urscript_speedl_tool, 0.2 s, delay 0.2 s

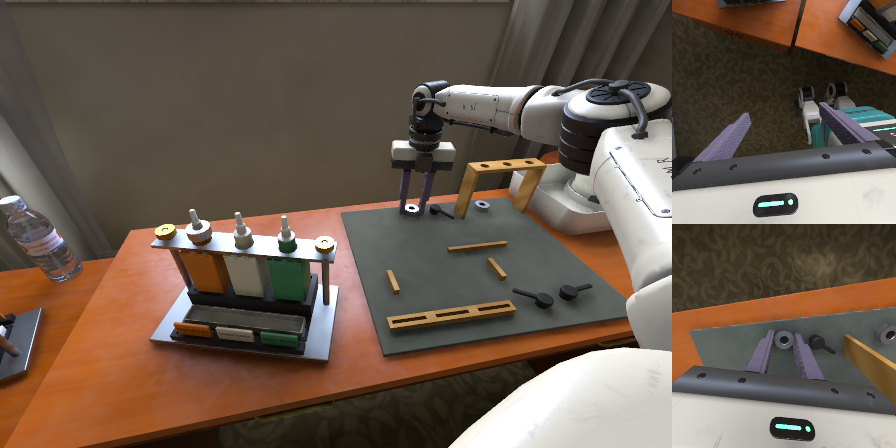R 188 408 598, 0 100 0, 99 0 -10, 35. L -367 64 -81, 0 100 0, 83 0 56, 128. Base. Head -34 37. Camera 430, 0 61 79, 100 0 0

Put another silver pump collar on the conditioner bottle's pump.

speedl(in_tool([0.000, 0.001, -0.026, 0.00, 0.00, 0.00]), a=5) # right
rq_move(209) # right
speedl(in_tool([0.000, 0.000, 0.000, 0.00, 0.00, 0.00]), a=5) # left
rq_move(0) # left
set_base([0.000, 0.000, 0.00])
set_head([0.00, 0.00])
